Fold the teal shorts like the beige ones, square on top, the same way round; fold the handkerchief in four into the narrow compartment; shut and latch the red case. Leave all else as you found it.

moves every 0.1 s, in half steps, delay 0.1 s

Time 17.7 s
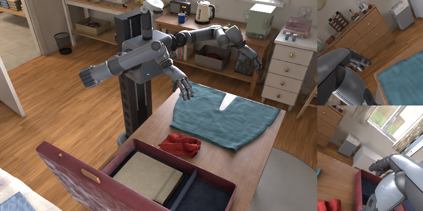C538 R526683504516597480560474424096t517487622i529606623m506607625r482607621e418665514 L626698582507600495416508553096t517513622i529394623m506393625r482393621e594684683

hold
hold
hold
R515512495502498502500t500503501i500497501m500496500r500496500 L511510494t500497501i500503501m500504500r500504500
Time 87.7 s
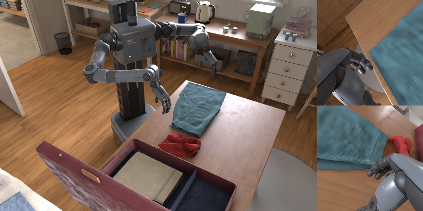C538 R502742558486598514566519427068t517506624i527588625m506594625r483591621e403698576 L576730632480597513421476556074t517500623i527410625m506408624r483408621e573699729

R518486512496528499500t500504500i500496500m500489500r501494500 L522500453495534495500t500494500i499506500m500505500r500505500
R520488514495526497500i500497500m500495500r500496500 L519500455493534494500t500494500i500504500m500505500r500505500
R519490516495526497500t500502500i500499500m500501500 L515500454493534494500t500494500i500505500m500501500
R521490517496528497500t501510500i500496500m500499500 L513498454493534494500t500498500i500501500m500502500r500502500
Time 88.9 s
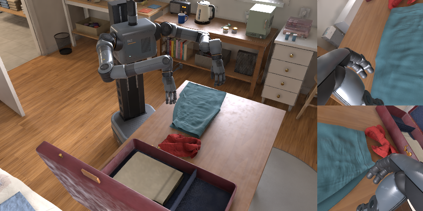C538 R517738570499600509512509401056t517511624i527583624m506583625r484583621e423696576 L584730602498600509480491598056t517490623i527417625m506417624r484417621e576704710

R530504533496530501500e561470512 L501512455496534501500
R531506537496530501500e564472517 L499514453496536501500
R533508539496530501500e569478524 L499518453494534501500
R536510542496532501500e568472528 L496522450494534501500
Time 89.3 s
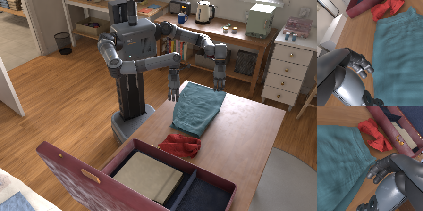C538 R524739578500600506486506401056t517511624i527583624m506583625r484583621e440690580 L585734590499600506510494599056t517490623i527417624m506417624r484417621e575707697

R536512542496532501500e572468535 L494524450496534499500
R538512544496530501500e571470541 L492526449496536499500
R538514546496530501500e568478546 L491526451496536499500
R539514551498530502500e570478555 L490528451494534501500
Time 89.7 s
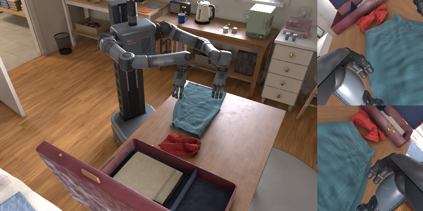C538 R533742588500600502463502407056t517511624i527583624m506583625r484583621e456684589 L583739579500600503536497593056t517490623i527417625m506417624r484417621e573708684

R539516551498530502500e567482561 L487528453494532501500
R532514541496524499500 L490524459496528499500
R523510529498518500500e538492542 L492516470498520500500
R511506515e522490525 L493510486498510500500
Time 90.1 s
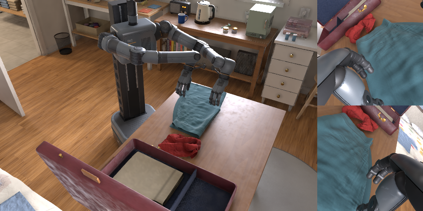C538 R539745596500600500447500415056t517511624i527583624m506583625r484583621e466682598 L581744571500600500553500585056t517490623i527417625m506417624r484417621e569708674

R503500505500502500500
hold
hold
R502510498 L502510498
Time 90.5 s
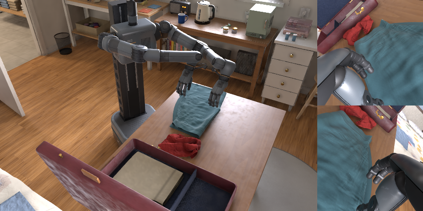C538 R540745597500600500445500416056t517511624i527583624m506583625r484583621e469680601 L581745570500600499555501583056t517490623i527417624m506417624r484417621e568708672

R502522498e505504505 L502522498
R502534498e507502507 L502534498
R504538499 L502538498
R502534498 L502534498
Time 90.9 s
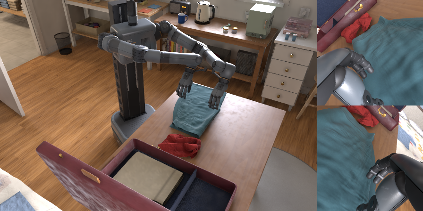C538 R541752596500600500445500416056t517511624i527583624m506583625r484583621e470682603 L581751569500600499555501584056t517490623i527417625m506417624r484417621e567710671

R500526500 L500526500
R500522500 L498520500
R500518500 L500518500
R500514500 L500516500
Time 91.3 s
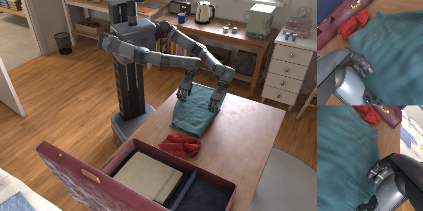C538 R541757596500600500445500416056t517511624i527583624m506583625r484583621e471684604 L581756569500600499555501584056t517490623i527417624m506417624r484417621e566712671

R500512500 L500512500
R500508500
L500504502
L500504500502500500500
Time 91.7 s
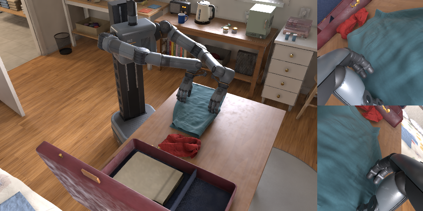C538 R541758596500600500445500416056t517511624i527583624m506583625r484583621e471686604 L581757569500600499555501584056t517490623i527417624m506417624r484417621e566713671

hold
Ri500500501
R500502500 Lt499500500
Rt500503500i500497500m500497500r500497500 Lt500497500i500503500m500503500r500503500
Rt500505500i500496500m500495500r500495500 Lt500495500i500505500m500505500r500505500
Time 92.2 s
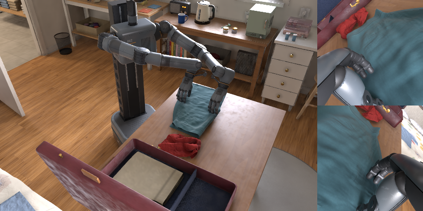C538 R541758596500600500445500416056t517511624i527583625m506583625r484583621e471686604 L581758569500600499555501584056t517489623i527417624m506417624r484417621e566713671

R500504500i500496500m500495500 L500504500t500495500
R500504500t500504500i500495500m500495500r500495500 Lt500495500i500505500m500505500r500505500
Rt500504500i500495500m500495500r500495500 Lt500496500i500505500m500505500r500505500
Rt500504500i500495500m500495500r500495500 Lt500496500m500505500r500505500
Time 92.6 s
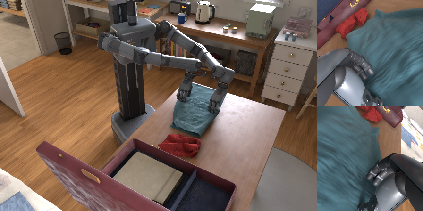C538 R541758596500600499445499416046t517515624i526578625m506577625r485576621e471686604 L581758569500600499555501584045t517485623i526423625m506423624r485423621e566713671

Rt500504500i499495500m500495500r500495500 Lt500496500i500505500m500505500r500505500
Rt500505500i499494500m500495500r500495500 Lt500496500i500505500m500505500r500505500
Rt500505500i499494500m500495500r500496500 Lt500496500i500505500m500505500r500505500
Rt500505500i499494500m500494500r500496500 Lt500495500i500505500m500505500r500505500
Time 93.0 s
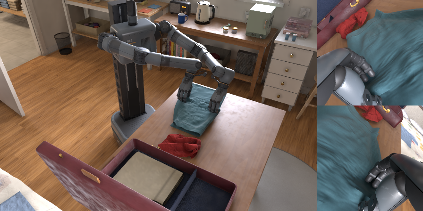C538 R541758596500600500445499416039t517517624i526573625m506572625r485571621e471686604 L581758569500600499555501584038t517482624i526427625m506428624r485428621e566713671

Rt500506500i499493500m500494500r500496500 Lt500495500i500505500m500505500r500505500
Rt500506500i499493500m500494500r500496500 Lt500495500i500505500m500505500r500505500
Rt500506499i499492499m500494499r500496500 Lt500495500i500505500m500505500r500505500
Rt500507499i499492499m500494499r500496500 Lt500494500i499506500m500505500r500505500
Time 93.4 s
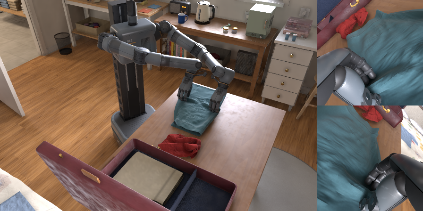C538 R541758596500600500445499416028t517522624i525567625m506566625r486566621e471686604 L581758569500600499555501584029t517479624i525432625m506433625r486434621e566713671

Ri499493500m500495500r500496500 Lt500494500i499506500m500505500r500505500
Rt500505500i499494500m500496500r500496500 Lt500494500i499506500m500505500r500505500
Rt500505500i499493499m500495500r500496500 Lt500493500i499507500m500505500r500505500
Rt500505500i499492499m500495500r500496500 Lt500493500i499507500m500506500r500505500
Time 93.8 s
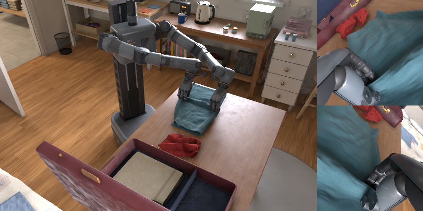C538 R541758596500600500445500416015t516528624i525559625m506559625r486560621e471686604 L581757569500600499555500584017t516473624i525439626m506439625r486441621e566712671

Rt500506500i499493499m500495500r500496500 Lt500492499i499508499m500506499r500505500
Rt500506500i499493500m500495500r500495500 Lt500492499i499509499m500506499r500505500
Rt500507500i499493499m500494500r500495500 Lt500492499i499509499m500506500r500505500
Rt501503499i499492498m500494499r500495500 Lt501497499i499508498m500505500r501506500
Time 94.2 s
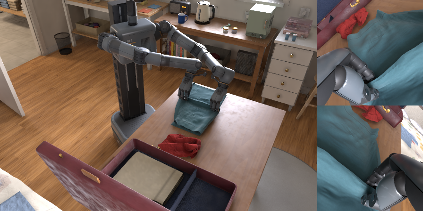C538 R541758596500600500445500416007t516530625i524554626m506554625r487555621e471686604 L581757569500600499555501584007t516468624i524445626m506445625r487447621e566712671

Ri500496499m500493499r500495500 L502506500i500504498m500506499r500505500
Rt501513497i499493498m500497498r501494500 Lm500507499
Rt503526492i499487495m500495497 Lt502482495i499509497m500504498r500502499
Rt504537485i498481491m500492495 Lt503469490i499515494m500506496
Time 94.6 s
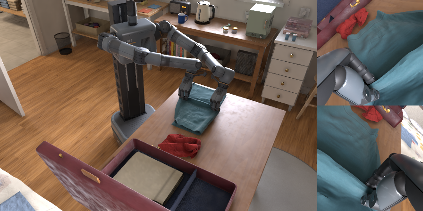C538 R541758596500600500445500416005t516530624i524551625m506551625r487549621e471686604 L581757569500600499555501584005t516471624i524450625m506449625r487451622e566712671

Rt505538483i498479490m500490494 Lt505460483i498520490m500509494
Li498521490
Rm500489494
Rt505537483
hold
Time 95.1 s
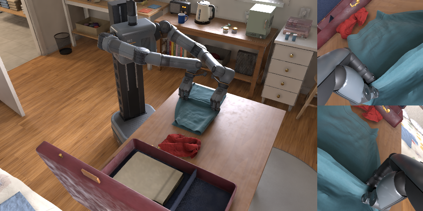C538 R541758596500600500445500416002t516533624i524551625m506552625r487548621e471686604 L581757570500600499555500584002t516467624i524449625m506448625r487451621e566712671

Ri498478489
Rm500488494
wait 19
R500500500 L500502500
R500496500 L500496500
R500488498 L500488498
R498480500 L500480498
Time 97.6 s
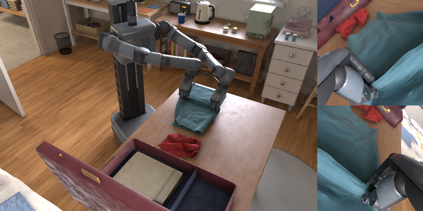C538 R541758596500600500445500416002t516533624i524551625m506553625r487548621e471685604 L581757570500600500555500584002t516467624i524449625m506448625r487451621e566712671

R498476500 L500476500m500511494
R500476500 L500476500i498523489
R500476500 L500476500
R500476500 L500476500
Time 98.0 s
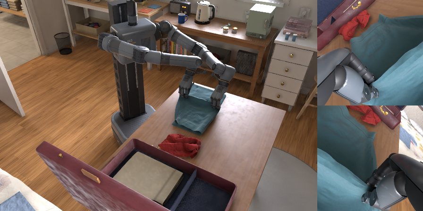C538 R541752596500600500445500416002t516533624i524551625m506553625r487548621e470682603 L581752569500600500555500584002t516467624i524449625m506448625r487451621e567710671

R500476502 L500476500
R500478502 L500478500
R500482500 L500482500
R500486500 L500488500
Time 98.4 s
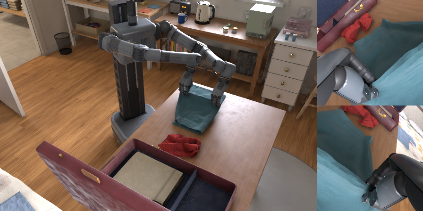C538 R541748596500600500445500416002t516533624i524551625m506553625r487548621e470679603 L581747569500600500555500584002t516467624i524449625m506448625r487451621e568709671

L500494500
R498498500
L500498500
hold
